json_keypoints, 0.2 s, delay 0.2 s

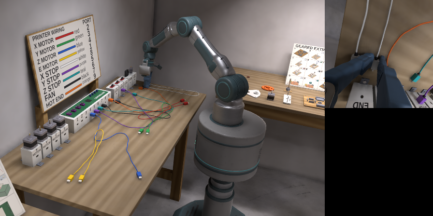R 595 -305 853, -1 16 -99, -10 98 16, 14. Base. Camera -139 1629 1701, 27 -86 -43, -94 -34 7
{"arm": {"points": [596.1, -324.5, 971.0, 596.4, -322.1, 849.8, 592.8, -288.4, 855.3]}, "base": [0.0, 0.0, 0.000]}

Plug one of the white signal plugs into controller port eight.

{"arm": {"points": [597.5, -304.5, 1027.6, 597.3, -298.4, 907.0, 594.7, -271.8, 911.4]}, "base": [0.2, 0.0, 0.000]}
